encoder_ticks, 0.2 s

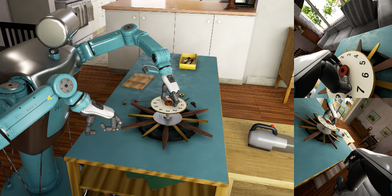R joints 110 77 -59 134 88 -79 33, 500 -263 163, 0 0 -100, 91 42 0, 28, tips 16 17 107, 17 77 107, 6 44 74. L joints 136 33 -113 90 103 -44 12, 672 100 99, -4 -3 -100, -74 67 1, 20, tips 16 -22 107, 17 -70 108, 6 -45 63. Torso joints 53. Base. Camera 772 -893 655, -18 87 -47, 98 21 1
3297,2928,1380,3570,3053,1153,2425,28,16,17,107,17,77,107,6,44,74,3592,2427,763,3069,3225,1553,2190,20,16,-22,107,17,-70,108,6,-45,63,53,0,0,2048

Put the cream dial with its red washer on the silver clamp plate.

3297,2928,1380,3570,3053,1153,2425,29,16,17,106,16,77,107,6,44,73,3587,2427,760,3071,3217,1559,2195,5,17,-35,102,19,-58,103,6,-45,63,53,0,0,2048
